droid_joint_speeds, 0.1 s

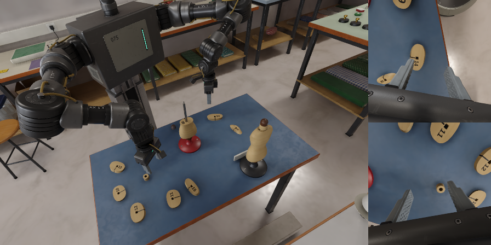R joints 96 31 -120 109 -63 -3 -35, 481 -238 122, 0 0 -100, 34 -94 0, 67. L joints 98 33 -126 130 -61 -14 -137, 381 241 122, 0 0 -100, -65 76 0, 59. Torso joints 767. Base. Camera 947 -413 809, -55 44 -71, 70 70 -11

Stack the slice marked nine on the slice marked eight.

[-0.01, -0.02, 0.00, -0.06, 0.01, 0.03, -0.04, 0.39, -0.01, 0.00, 0.00, -0.06, 0.01, 0.03, -0.05, 0.46, 0.000, 0.000, 0.000, 0.00]
